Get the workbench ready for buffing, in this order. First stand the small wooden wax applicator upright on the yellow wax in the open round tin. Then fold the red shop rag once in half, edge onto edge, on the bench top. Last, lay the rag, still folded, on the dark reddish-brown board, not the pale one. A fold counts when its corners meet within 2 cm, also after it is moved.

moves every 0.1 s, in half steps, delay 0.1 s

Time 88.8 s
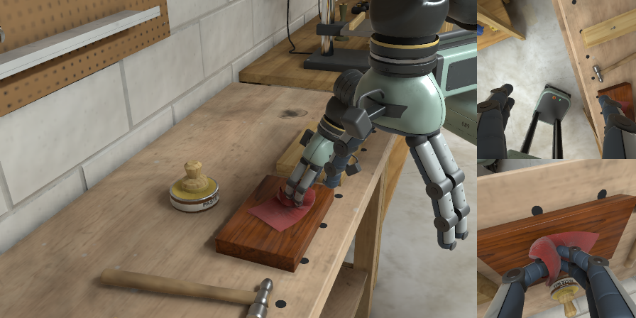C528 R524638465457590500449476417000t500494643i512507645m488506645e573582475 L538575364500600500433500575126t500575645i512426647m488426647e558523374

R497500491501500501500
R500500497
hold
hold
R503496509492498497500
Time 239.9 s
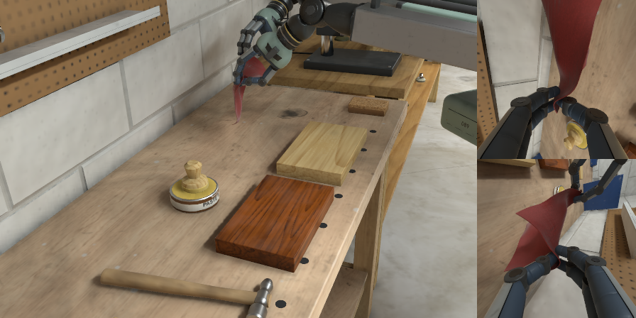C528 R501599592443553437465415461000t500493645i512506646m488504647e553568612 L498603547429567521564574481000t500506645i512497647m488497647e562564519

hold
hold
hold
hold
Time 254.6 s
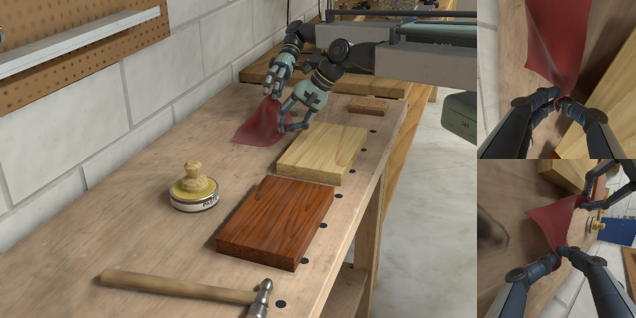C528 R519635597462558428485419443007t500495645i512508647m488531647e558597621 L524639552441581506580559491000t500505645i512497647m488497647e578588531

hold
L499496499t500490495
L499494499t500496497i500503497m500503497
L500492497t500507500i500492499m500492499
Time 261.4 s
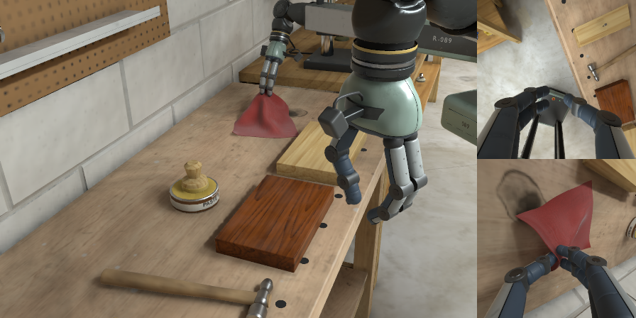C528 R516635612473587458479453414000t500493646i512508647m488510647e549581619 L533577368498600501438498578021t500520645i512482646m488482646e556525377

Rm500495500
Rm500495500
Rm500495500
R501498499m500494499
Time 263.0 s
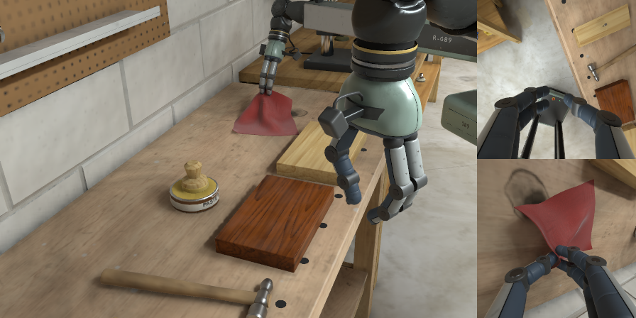C528 R516635612474588461479455413000t500494646i512506647m488505647e549581618 L533577368498600501438498578021t500520645i512482646m488482646e556525377

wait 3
R500496494506498497500
R499494490513494493500
R499492484523490486500
R499490482530488482500
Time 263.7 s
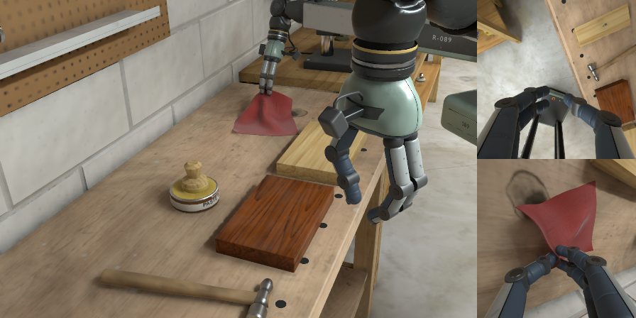C528 R516635611478591466480461410000t500494646i512506647m488505647e547579615 L534577368498600501438498578021t500520645i512482646m488482646e556525377

R498488480536488480500
R498488477537488478500
R496488476539490480500
R498490474540490481500
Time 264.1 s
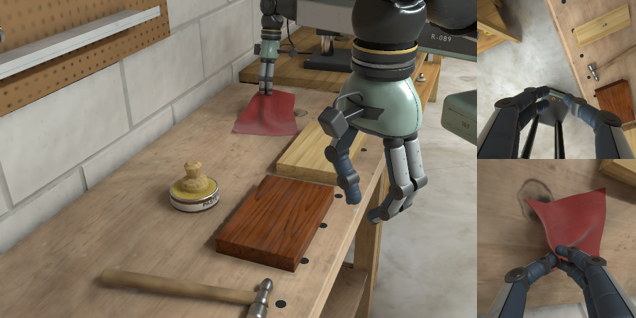C528 R515633608492599485483484403000t500494646i512506647m488505647e540574602 L533577368498600501438498578021t500520645i512482646m488482646e556525377

R498490474541492483500
R499492473543494484500
R501494472544496488500
R499496470544498491500
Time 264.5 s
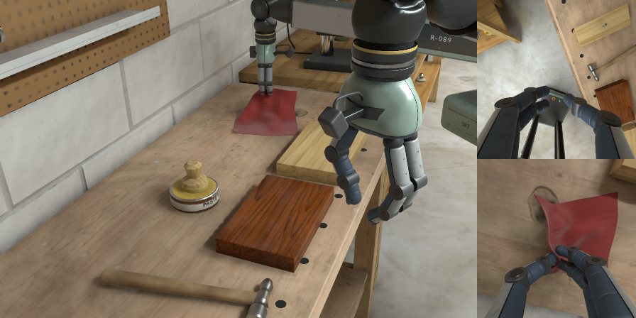C528 R515632605501599511487511401000t500494646i512506647m488505647e536573585 L533577368498600501438498578021t500520645i512482646m488482646e556525377

R499496470544500494500
R499496470544500494500
R499498470544500494500
R499500470544500494500
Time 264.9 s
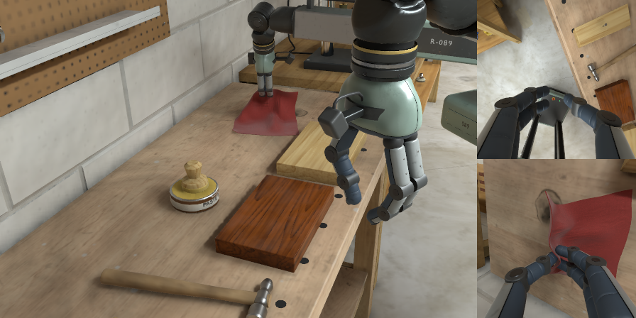C528 R515632600505593536488537408000t500494646i512506646m488505647e535576567 L533577368498600501438498578021t500520645i512482646m488482646e556525377

R499502470544500494500
R499504467544500494500
R500506465545500493500
R500508465545500493500
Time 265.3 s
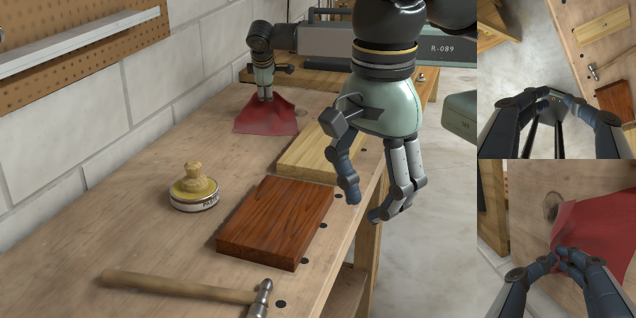C528 R515632596508580560490560421000t500494646i512506646m488505647e534583551 L533577368498600501438498578021t500520645i512482646m488482646e556525377

R498510463545500496500
R498512466543500495500
R499510470537500495500
R501506477527500496500
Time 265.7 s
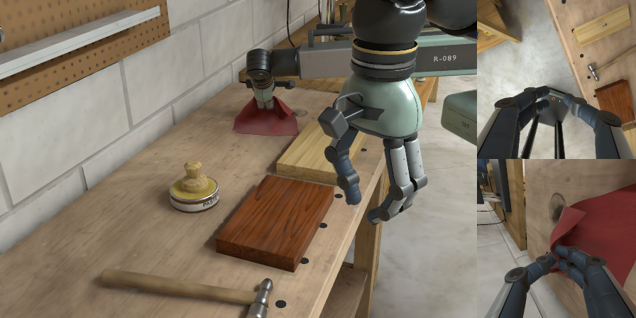C528 R515634590511562578492579439000t500494646i512506646m488505647e533593537 L533577368498600501438498578021t500520645i512482646m488482646e556525377

R500504486517500498500
hold
hold
hold
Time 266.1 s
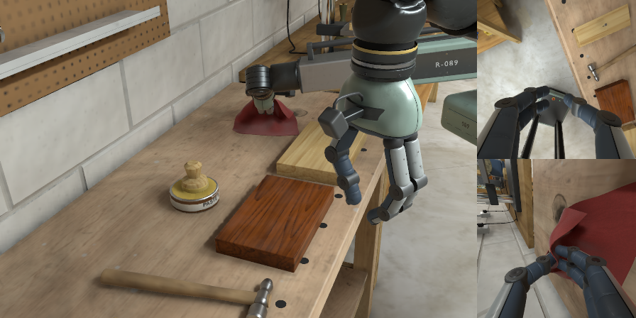C528 R515635588511555582493583445000t500494646i512506646m488505647e533597534 L533577368498600501438498578021t500520645i512482646m488482646e556525377

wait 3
R501498501
hold
hold
R500498500
hold
hold
Rm500504500
hold
Rm500504500
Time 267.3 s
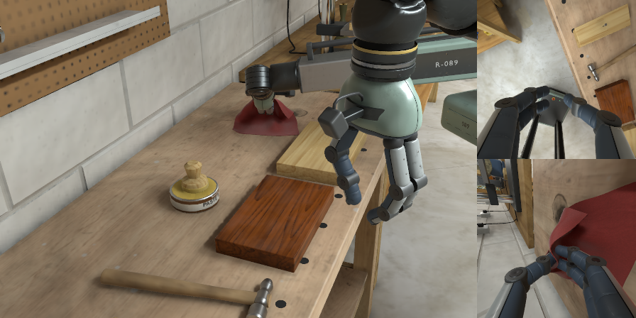C528 R515635589511555582493583445000t500494646i512506646m488506647e532597534 L533577368498600501438498578021t500520645i512482646m488482646e556525377

Rm500504499
Rm500504499
Rm500504499
Rm500504499
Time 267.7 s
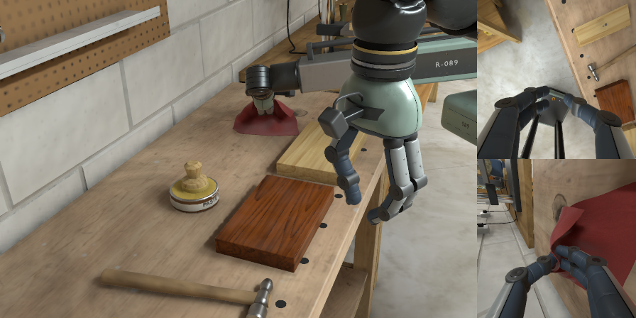C528 R515635589511555582493583445000t500495645i512507647m488511646e532597534 L533577368498600501438498578021t500520645i512482646m488482646e556525377

Rm500505500
Rm500506500
Rm500506501
Rm500507501
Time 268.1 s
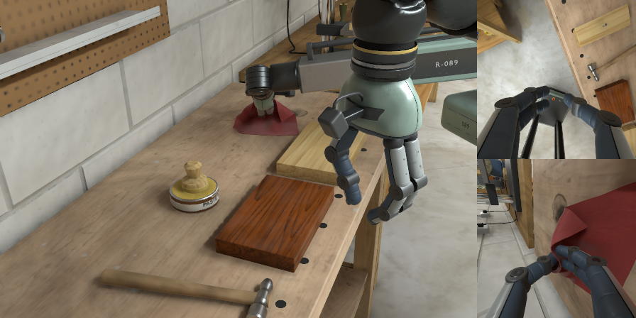C528 R515635589511555582493583445000t500495645i512507647m488516646e532597534 L533577368498600501438498578021t500520645i512482646m488482646e556525377

Rm500507501
hold
hold
R500502492503498500500
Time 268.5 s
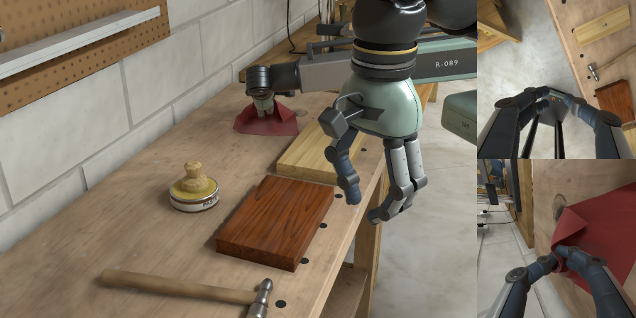C528 R515635589511555582493583445003t500495645i512507647m488523647e532597534 L533577368498600501438498578021t500520645i512482646m488482646e556525377

R499508482508498500500
R499512470513500499500
R499514467517500498500
R499514467517500498500
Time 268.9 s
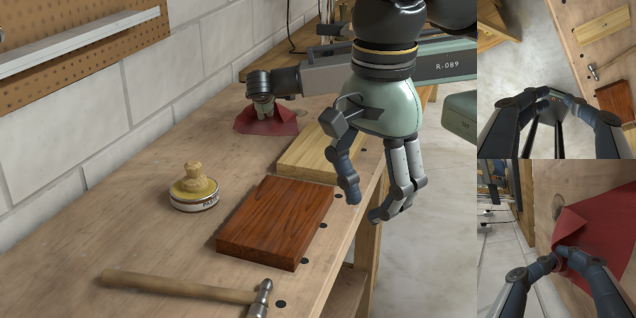C528 R515636586511551585494586449003t500495645i512507647m488524647e532601529 L533577368498600501438498578021t500520645i512482646m488482646e556525377

R498514472514500498500
R499510479510500499500
hold
hold
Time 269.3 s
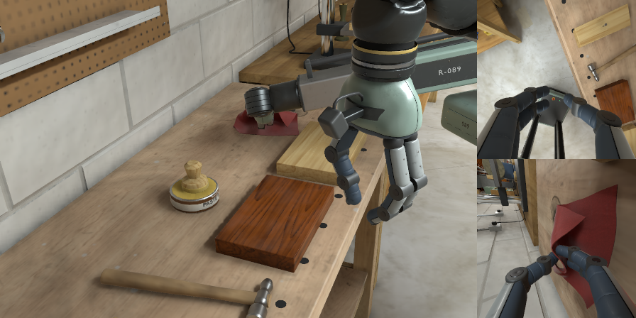C528 R514638581511544589495590456003t500495645i512507647m488524647e532606524 L533577368498600501438498578021t500520645i512482646m488482646e556525377

hold
R500498500
hold
R500498497
R500500492497494500500
R501504480496490501500
R501506475494484500500
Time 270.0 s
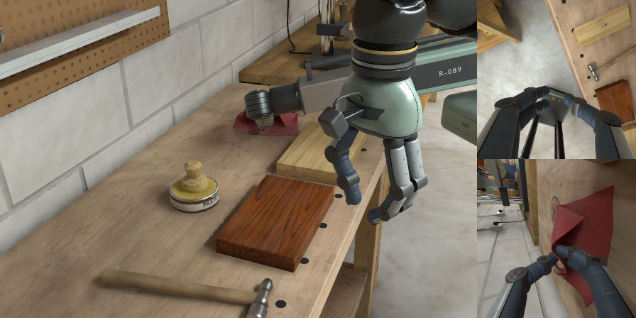C528 R514639580510544589495590456003t500495645i512507647m488524647e533606523 L533577368498600501438498578021t500520645i512482646m488482646e556525377

R501510472492482500500
R501514475486480500500
R499516479483480500500
R499514484484482501500
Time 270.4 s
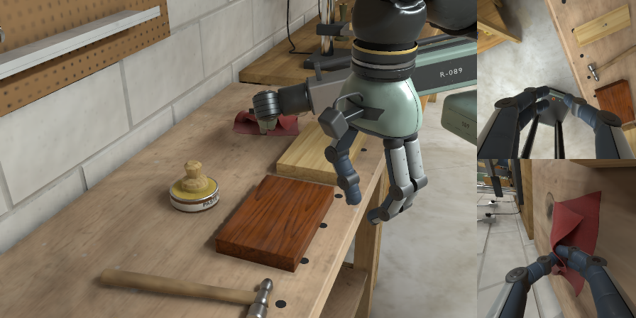C528 R514641576501550587500587450003t500495645i512507647m488524647e539605521 L533577368498600501438498578021t500520645i512482646m488482646e556525377

R500512489487486501500
R500506494492490500500
R501502499
hold
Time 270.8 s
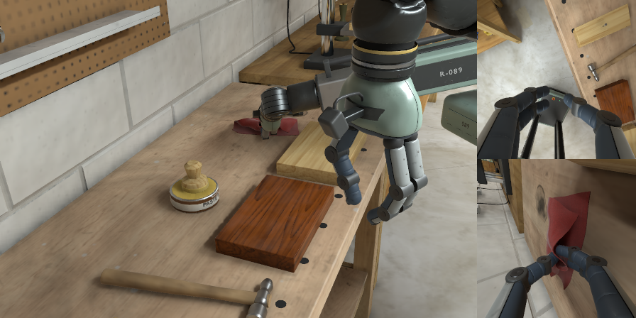C528 R514643574494556583505583445003t500495645i512507647m488524647e542604521 L533577368498600501438498578021t500520645i512482646m488482646e556525377

hold
hold
Rt500499500i500499500m500495500
hold
Rm500494500
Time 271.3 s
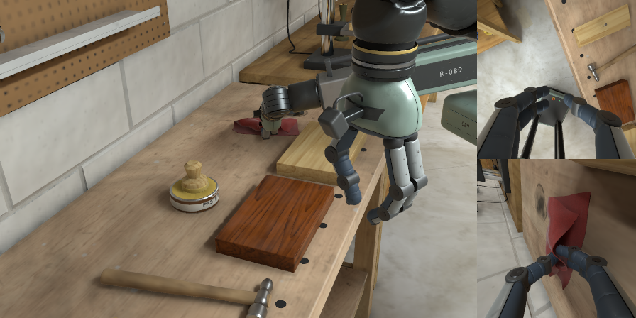C528 R514643574493556583505583444003t500494646i512508647m488521647e542604521 L533577368498600501438498578021t500520645i512482646m488482646e556525377

R500498500500502500500i500499500m500494500
R500500500496504501500m500494500
R500504500492508500500m500494500
R501506501487512501500m500494500
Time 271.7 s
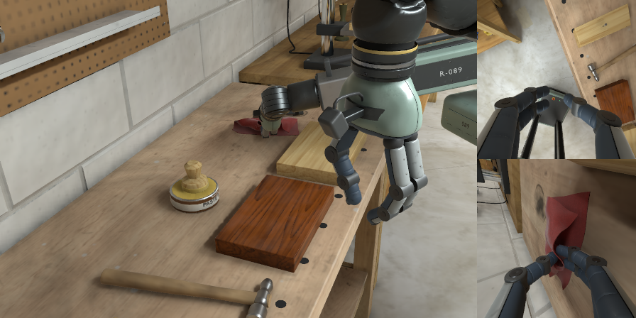C528 R514644574495558582504582443000t500494646i512507647m488515647e541603522 L533577368498600501438498578021t500520645i512482646m488482646e556525377

R501508501486516500500m500494500
R500508503483518500500m500494500
R499510501483518500500m500494500
R499508501483516500500m500494500
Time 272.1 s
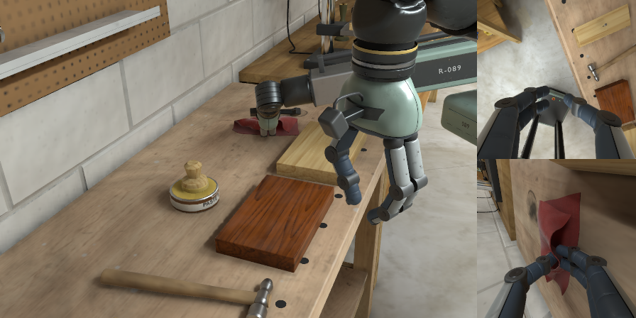C528 R514646574503565576498576435000t500494646i512507647m488508647e537601525 L533577368498600501438498578021t500520645i512482646m488482646e556525377

R501506501487512501500m500494499
R501502501492508500500m500493499
Rt500503499i500496499m500496499
Rt500508496i500493497m500493496
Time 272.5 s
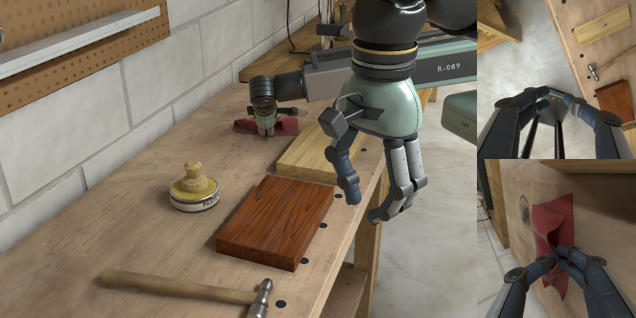C528 R514647574507569572494572431000t500492646i512507647m488506648e534600527 L533577368498600501438498578021t500520645i512482646m488482646e556525377

Rt500514493i500489495m500490494
Rt500515493i500489495m500489494
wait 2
R500496500t500513493
R501492499t500506496i500496497m500497497
R501488499t500493499i500507499m500508499
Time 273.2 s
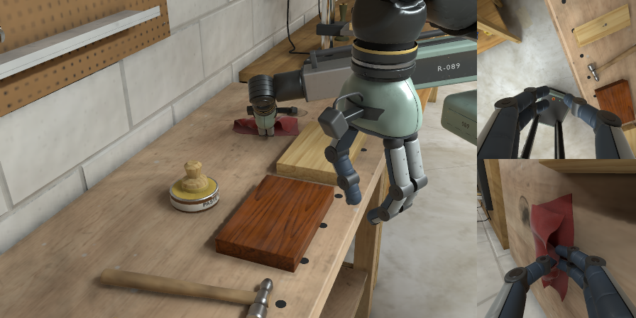C528 R514647574507569572494572431000t500494645i512506647m488505647e534600527 L533577368498600501438498578021t500520645i512482646m488482646e556525377

R500488497t500486500i500513500m500515500
R500488497t500484501i500515501m500516501
R500490494t500489501i500510501m500511501
R499484484t500496500m500504500
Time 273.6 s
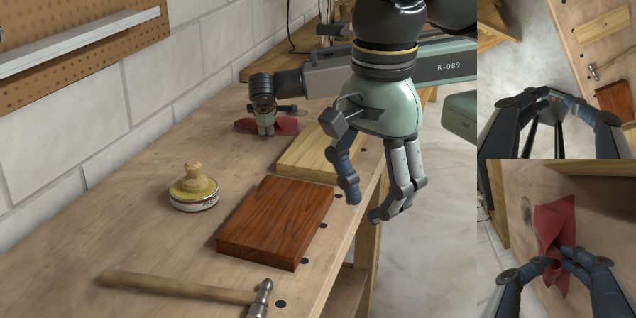C528 R514645574507570572494572431020t500481645i512518647m488518646e534598527 L533577368498600501438498578021t500520645i512482646m488482646e556525377

R496478473m500501500
R495470466499502501500
R495466466496506504500
R492462474488514508500
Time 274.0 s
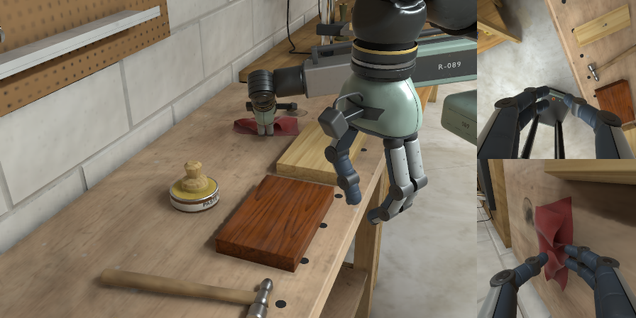C528 R513641569507570571493572430024t500479645i512520647m488520646e534595523 L533577368498600501438498578021t500520645i512482646m488482646e556525377

R492460483483524511500
R492460494477530514500
R492462500474534516500
R491464505473534518500
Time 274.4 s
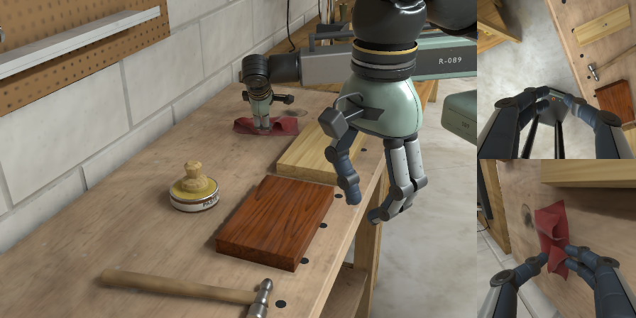C528 R512635566512577562479563425024t500479645i512520647m488520646e529585527 L533577368498600501438498578021t500520645i512482646m488482646e556525377

R493466510473534518500
R491468514473534518500
R491472522474536516500
R486478532473536518500
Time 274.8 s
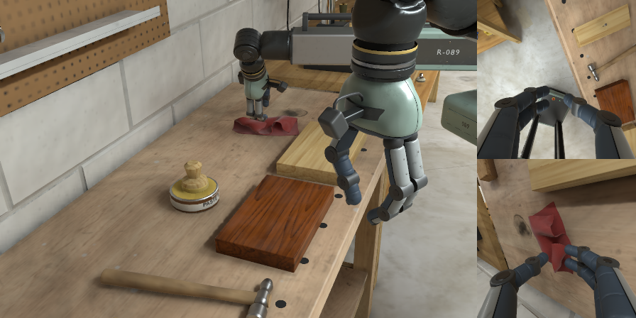C528 R511630568514588546457547423024t500479645i512520647m488520646e526576537 L533577368498600501438498578021t500520645i512482646m488482646e556525377

R486484543473534518500
R484488553473534518500
R484492559474534516500
R483494563474534516500
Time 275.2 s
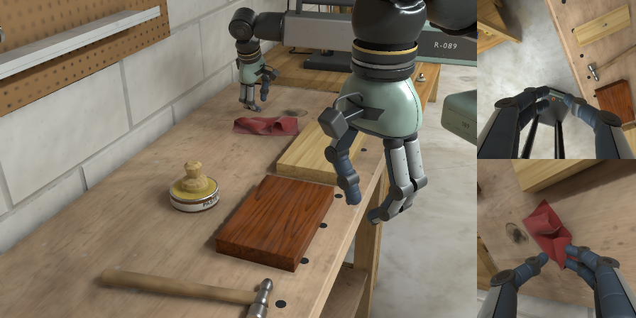C528 R508628575512595528437529428024t500479645i512520647m488520646e524571553 L533577368498600501438498578021t500520645i512482646m488482646e556525377

R483494563473534518500
R483494563474534519500
R484494562475534518500
R486494552478528515500
